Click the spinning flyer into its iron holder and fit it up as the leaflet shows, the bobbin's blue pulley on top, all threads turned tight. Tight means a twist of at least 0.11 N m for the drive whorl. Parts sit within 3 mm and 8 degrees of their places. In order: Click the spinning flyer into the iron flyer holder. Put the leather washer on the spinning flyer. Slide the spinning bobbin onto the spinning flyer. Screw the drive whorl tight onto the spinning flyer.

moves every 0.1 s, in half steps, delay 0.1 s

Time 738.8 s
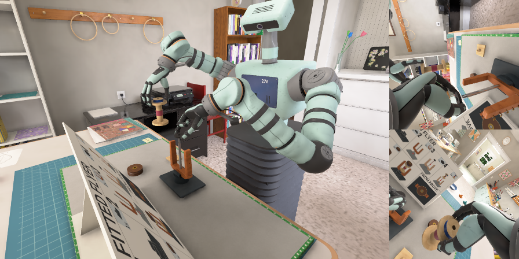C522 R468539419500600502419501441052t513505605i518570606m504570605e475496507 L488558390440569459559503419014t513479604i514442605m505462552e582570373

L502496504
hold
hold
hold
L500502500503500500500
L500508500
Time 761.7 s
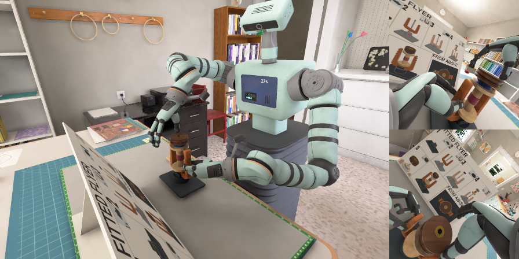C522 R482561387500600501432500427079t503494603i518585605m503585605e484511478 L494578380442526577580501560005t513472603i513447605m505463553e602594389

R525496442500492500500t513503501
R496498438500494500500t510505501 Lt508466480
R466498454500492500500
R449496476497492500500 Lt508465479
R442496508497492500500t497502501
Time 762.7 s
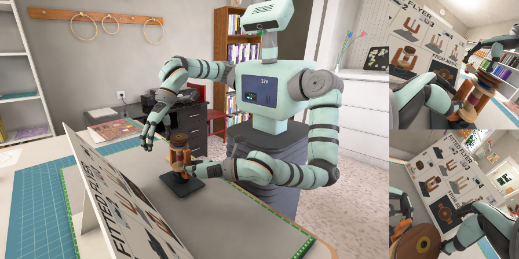C522 R476560386500600500444500417071t508502604i518585605m503585605e482513480 L494579381442526577580501560005t513472604i513447605m505463553e602594389

R571496499500490500500
R566496468500492500500t508498500e525508463
R543496442501492499500t512500501
R519500431500492500500t516502502
R509500439499494501500t515505502 Lt505466479i509540476
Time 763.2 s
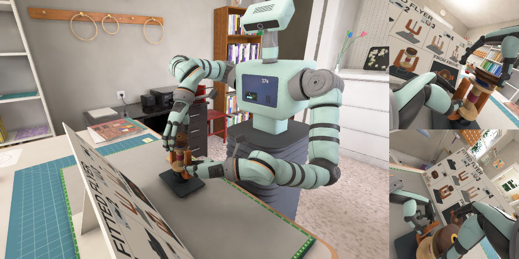C522 R489560378500600501451501413080t514492603i518585605m503585605e488515472 L494579380442526577580501560004t514470603i513445605m505463553e602594389

R511498467499494501500t506504501
R520496520497492500500t499499501
R521496567499492499500t495497500
R494498585
R469498577
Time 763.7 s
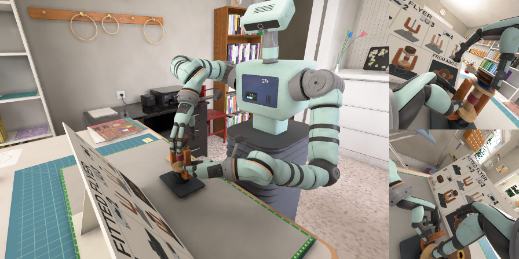C522 R491561384500600500457500410079t514494604i518585605m503585605e483513478 L494579380442526577580501560004t512470603i513445605m505463553e602594389

R473498546
hold
hold
hold
Rt500507500i500494500m500495500
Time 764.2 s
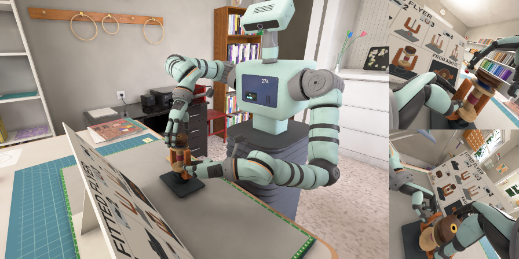C522 R488561389500600500457500410080t513493604i518585605m503585605e480513483 L494579380442526577580501560004t512470603i513445605m505463553e602594389

hold
Ri500495500m500495500
Rt499506500i500495500m500495500
Rt499507500i500495500m500495500
Rt499507500i500495500m500495500
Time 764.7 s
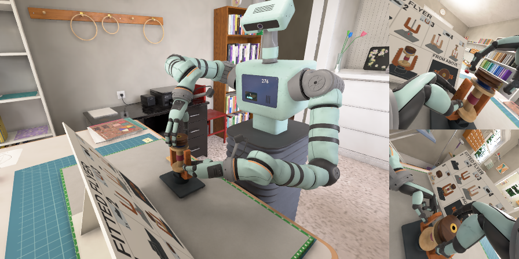C522 R488561389500600500457500410062t513503604i518577605m504578605e480513483 L494579380442526577580501560004t512470603i513445605m505463553e602594389

Rt500506500i500495500m500495500
Rt500505500i500495500m500495500
Rt500505500i500495500m500495500
Rt500500501i501500500m500495500
Rt500503500i500498500m500499500
Rt501511500i500494500m500498500
Rt501518498i499489500m500496500
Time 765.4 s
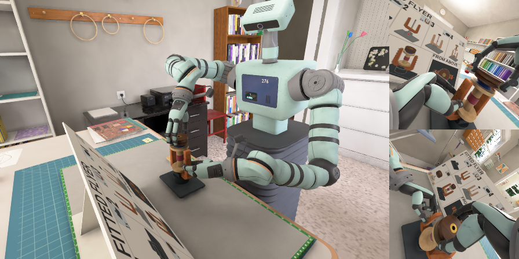C522 R488561390500600500457500410051t513509605i518572605m504572605e480513483 L494579380442526577580501560004t512470603i513445605m505463553e602594389

Rt501519497i499488499m500494499
R500496503499516501500t501519497i499487499m500493499
R500498503500542500500 Lt507466478
R499498501500564500500e528484466
R499496501500576500500t505518498
R500496503501580501500t509518498
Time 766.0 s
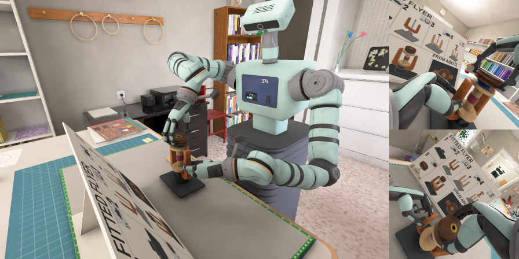C522 R487561389501600500423501436049t506510604i519571605m504572605e485509477 L494579380442526577580501560004t513471603i513445605m505463553e602594389

R501496501501580501500
R503496500500578503500t514518498
R503496500500572503500t516519498m500496499
R503496497501560501500t519519498m500498500
R501498496500548500500 Lt508468480i509540476
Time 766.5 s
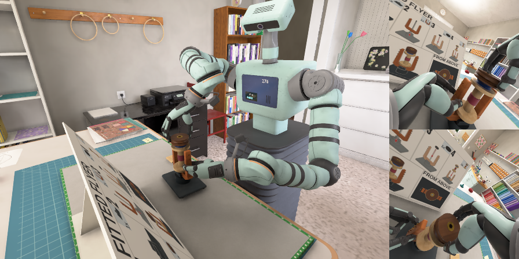C522 R487561390500600500400500498046t504510603i518569605m503568605e500506464 L495578380442526577580501560003t512469602i513444605m505463553e602594388

R499496499499532501500
R497498500500516500500
R499498501500506500500
hold
hold
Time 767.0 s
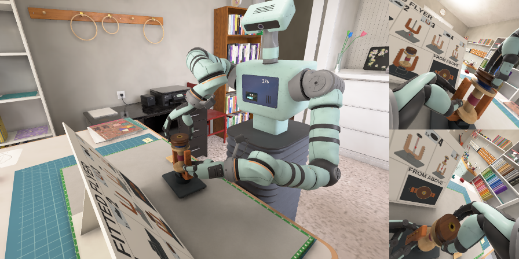C522 R488561390500600500401500513048t507509604i518570605m503569605e504507461 L495578380442526577580501560003t513469602i513444605m505463553e602594388

R497496500t508510500i499494500m500499500 Lt504482492i504523491
Rt499500500i501500500m500500501 L499498507t500501500i500501500
R499492501t500499500i500501500m500501500 Li499499500
R499484504t501499500i500502500m500502500 L502496504t500502500i499499500
R498464506t502500500i500503500m500503499e502492504 L509492492t500501500i499498500
R495446514500496500500t501500500i500504500m500504500 L517486478t500501500i499497500
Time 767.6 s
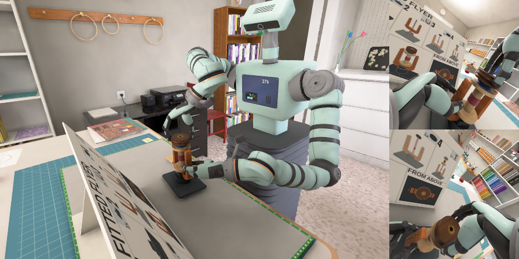C522 R487558389500600500401500513055t506504604i518572606m503571605e504505462 L495578379442526577580500560008t513473603i513442606m505463553e603593388

R490454550500488500500t503494500i500508500m500508500 L526484464t500511501i499492500m500501504e512490484
R487472587500478500500t504489500i500511500m500511500 L533482460t500517501i500488499m500500505e513490482
R481480606501474499500t505491501i499508500 L533480460i500491499m500500506
R481482606501474499500m500506500 L532480461t500509501i500496500m500500505
R485486589501478499500 L530484463m500500505
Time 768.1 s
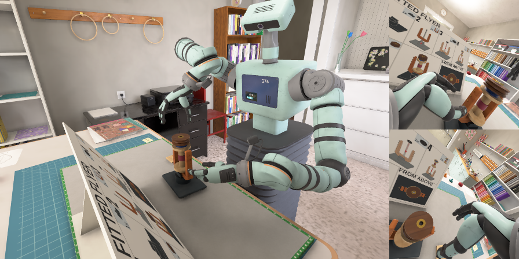C522 R483549408499600499400499497075t511495604i518583606m503582605e486494484 L503575369442526577580500560028t513487604i513431605m505463558e608590383

R491490564504484498500 L525486469i500501500
R496496534504492498500t501500500 L516490482t500501500
R498498511501498499500
hold
hold
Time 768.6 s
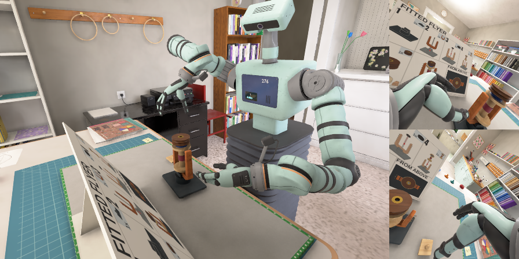C522 R481548419500600500401500487076t512495605i518583606m503584606e482493493 L508573363442526577580500560030t513490604i513431605m505463562e610588380

hold
hold
R502496504
R502496504 L499498504
hold
hold
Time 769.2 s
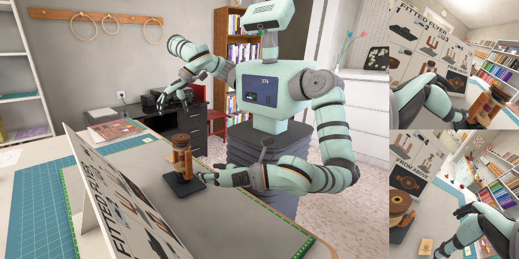C522 R481548419500600500401500487076t513495605i518583606m503584606e482493493 L507573363442526577580500560030t513490604i513431605m505463562e610589380

hold
hold
R502498504
hold
hold
